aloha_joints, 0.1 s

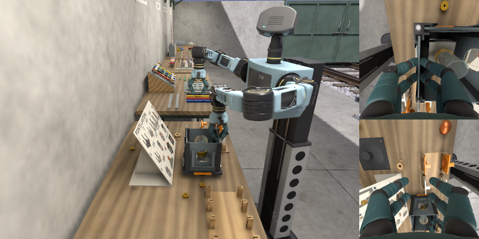R joints 118 83 -97 136 -73 102 71, 324 -282 294, 0 0 -100, -96 29 0, 39, tips 19 -28 131, 19 27 131, -19 27 131, -19 -28 131. L joints 93 31 -100 125 89 -81 -100, 322 49 162, -3 0 -100, 97 -25 -3, 0, tips 19 8 130, 19 -8 131, -19 -8 131, -19 7 131. Torso joints 737. Base. Camera 715 980 676, -20 -90 -39, -98 22 0
[1.631, 0.534, -1.749, 2.179, 1.556, -1.420, -1.751, 0.00, 0.019, 0.008, 0.130, 0.019, -0.008, 0.131, -0.019, -0.008, 0.131, -0.019, 0.007, 0.131, 2.061, 1.449, -1.701, 2.366, -1.274, 1.772, 1.242, 0.35, 0.019, -0.028, 0.131, 0.019, 0.027, 0.131, -0.019, 0.027, 0.131, -0.019, -0.028, 0.131, 0.737, 0.000, 0.000, 0.000]

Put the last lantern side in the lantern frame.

[1.632, 0.537, -1.748, 2.182, 1.557, -1.421, -1.751, 0.08, 0.019, 0.015, 0.130, 0.019, -0.015, 0.131, -0.019, -0.015, 0.131, -0.019, 0.015, 0.131, 2.057, 1.381, -1.741, 2.422, -1.269, 1.688, 0.954, 0.31, 0.019, -0.027, 0.131, 0.019, 0.025, 0.130, -0.019, 0.025, 0.131, -0.019, -0.025, 0.130, 0.737, 0.000, 0.000, 0.000]
